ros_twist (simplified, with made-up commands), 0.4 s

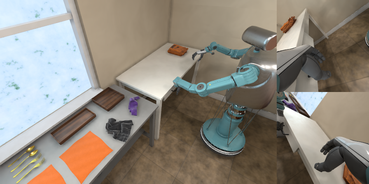R 563 -238 941, 22 10 -97, 87 43 25, 44, tips 15 18 125, 21 76 125, 4 77 125. L 568 159 717, -3 12 -99, -26 96 12, 42, tips 15 -18 124, 21 -75 126, 4 -75 126. Base. Camera 147 1337 1759, 49 -58 -65, -79 -61 -4

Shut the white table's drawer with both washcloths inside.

right_twist: {linear: {x: 0.000, y: 0.000, z: 0.000}, angular: {x: 0.00, y: 0.00, z: 0.00}}
right_gripper: {position: 0.043}
right_thumb: {thumb_x: 0.000, thumb_y: 0.000, thumb_z: 0.000}
right_index: {index_x: 0.000, index_y: 0.000, index_z: 0.000}
right_middle: {middle_x: 0.000, middle_y: 0.000, middle_z: 0.000}
left_twist: {linear: {x: 0.011, y: 0.001, z: 0.000}, angular: {x: 0.00, y: 0.00, z: 0.00}}
left_gripper: {position: 0.044}
left_thumb: {thumb_x: 0.000, thumb_y: 0.000, thumb_z: 0.000}
left_index: {index_x: 0.000, index_y: 0.000, index_z: 0.000}
left_middle: {middle_x: 0.001, middle_y: 0.003, middle_z: 0.000}
cmd_vel: {linear: {x: 0.000, y: 0.000}, angular: {z: 0.000}}
